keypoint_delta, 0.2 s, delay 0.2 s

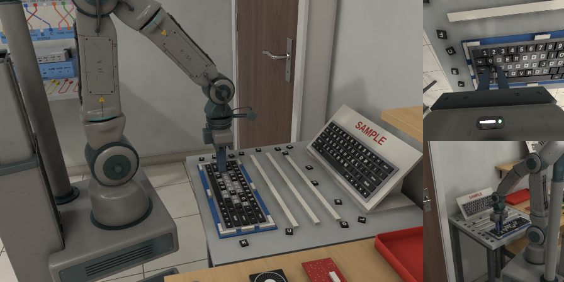R 4 490 847, 0 100 0, 18 0 -98, 16. Base. Camera 518, -2 44 90, 100 5 0

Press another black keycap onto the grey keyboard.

R500503500501500496499500505 B500500500
